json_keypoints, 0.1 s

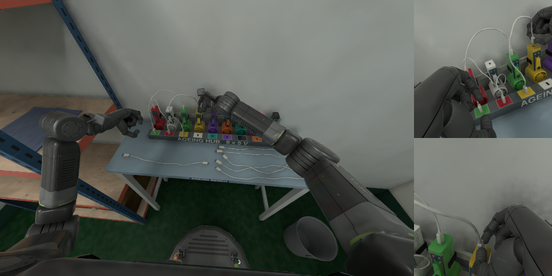R 649 78 161, 20 58 -79, 97 -1 23, 1, tips 18 35 106, 19 57 108, 7 45 62, -10 44 55, -22 42 51. L 464 291 189, 21 -38 -90, -97 3 -24, 13, tips 18 -28 107, 18 -67 108, 6 -44 74, -10 -40 67, -21 -39 60. Base. Camera 91 6 580, 65 4 -76, 5 -100 0
{"right": {"points": [625.8, 8.3, 255.3, 639.2, 78.4, 158.3, 659.6, 78.2, 163.2], "thumb": [18.2, 35.1, 106.4], "index": [19.0, 57.0, 108.4], "middle": [6.7, 45.2, 62.4], "ring": [-10.2, 43.6, 55.4], "little": [-22.3, 42.0, 50.6]}, "left": {"points": [439.0, 336.4, 296.9, 448.5, 291.0, 185.0, 480.1, 290.0, 192.8], "thumb": [17.5, -27.5, 106.6], "index": [17.8, -66.5, 107.9], "middle": [6.2, -43.6, 74.0], "ring": [-9.8, -40.2, 66.5], "little": [-21.4, -39.1, 60.1]}, "base": [0.0, 0.0, 0.000]}

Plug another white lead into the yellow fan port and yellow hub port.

{"right": {"points": [626.2, 8.8, 249.9, 639.7, 79.5, 153.4, 659.2, 79.4, 158.1], "thumb": [19.5, 44.5, 101.2], "index": [20.2, 48.3, 103.5], "middle": [6.7, 45.2, 62.3], "ring": [-10.3, 43.4, 55.6], "little": [-21.6, 41.9, 50.7]}, "left": {"points": [439.0, 336.7, 296.5, 448.7, 291.2, 184.7, 479.9, 290.2, 192.4], "thumb": [17.5, -27.4, 106.6], "index": [17.8, -66.6, 107.9], "middle": [6.1, -43.6, 74.1], "little": [-21.3, -39.1, 60.2]}, "base": [0.0, 0.1, 0.000]}
